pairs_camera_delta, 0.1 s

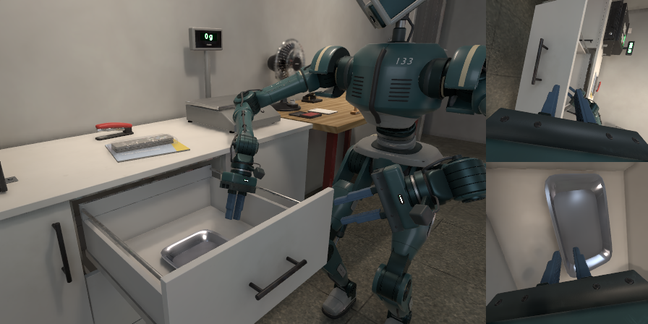R -29 156 951, -18 98 -7, -63 -17 -75, 24. L 199 95 638, -82 31 48, -34 -94 3, 29. Camera 566, 0 -94 -33

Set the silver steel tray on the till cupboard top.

R: position x=+0 y=+26 z=+9 rotation rx=+0.5 ry=+0.0 rz=+0.0 | L: position x=+0 y=+0 z=+0
